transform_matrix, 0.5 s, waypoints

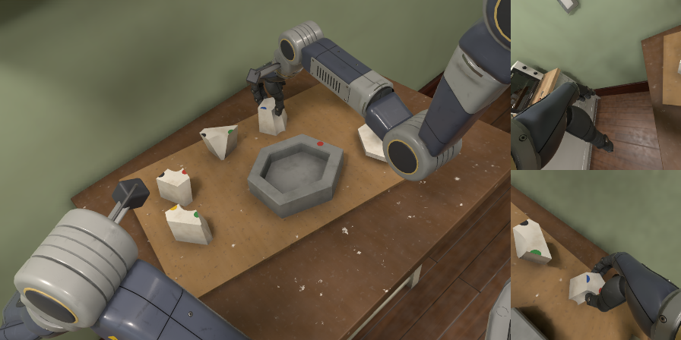R 527 -479 69, 0 0 -100, 83 -55 0, 38, tips 15 20 124, 24 73 125, 6 74 125, -10 40 61, -21 39 55. L 523 174 265, 0 0 -100, -100 0 0, 96, tips 15 12 123, 21 -106 124, 4 -106 125, -13 -107 122, -28 -104 102. Base. Camera 184 305 755, 33 -61 -72, -93 -33 -14
right matrix: 0.552 0.834 0.000 0.527 0.834 -0.552 0.001 -0.479 0.001 -0.001 -1.000 0.069; gripper: 0.038; thumb: 0.015 0.020 0.124; index: 0.024 0.073 0.125; middle: 0.006 0.074 0.125; ring: -0.010 0.040 0.061; little: -0.021 0.039 0.055
left matrix: 0.000 -1.000 -0.002 0.523 -1.000 0.000 0.001 0.174 -0.001 0.002 -1.000 0.265; gripper: 0.096; thumb: 0.015 0.012 0.123; index: 0.021 -0.106 0.124; middle: 0.004 -0.106 0.125; ring: -0.013 -0.107 0.122; little: -0.028 -0.104 0.102
base: 0.000 0.000 0.000

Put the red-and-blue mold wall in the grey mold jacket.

right matrix: 0.552 0.834 0.000 0.526 0.834 -0.552 0.000 -0.479 0.000 0.000 -1.000 0.080; gripper: 0.023; thumb: 0.016 0.034 0.121; index: 0.023 0.066 0.124; middle: 0.006 0.066 0.123; ring: -0.010 0.041 0.057; little: -0.021 0.041 0.053
left matrix: 0.000 -1.000 -0.001 0.523 -1.000 0.000 0.000 0.174 0.000 0.001 -1.000 0.265
